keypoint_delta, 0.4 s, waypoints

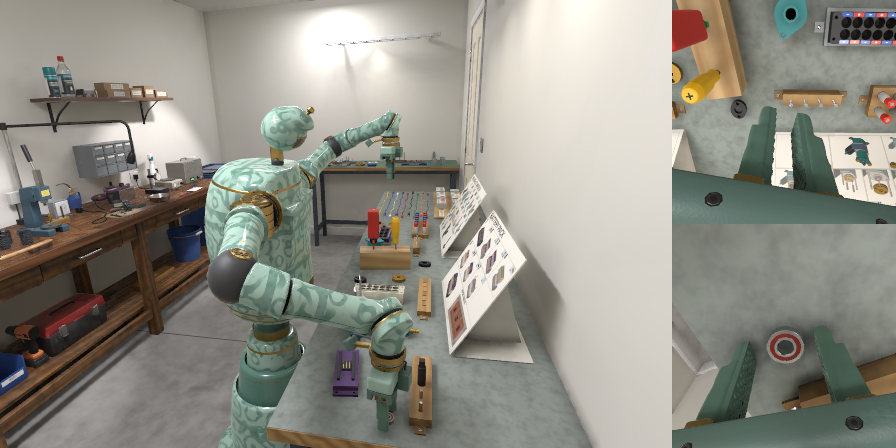R 78 598 639, -1 100 -1, 40 1 92, 46. L 204 287 1538, 0 100 0, 43 0 90, 14. Base. Camera 613, -1 29 96, 100 4 0

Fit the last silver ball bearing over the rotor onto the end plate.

R500499500518501543481501458 L500500500 B500500500
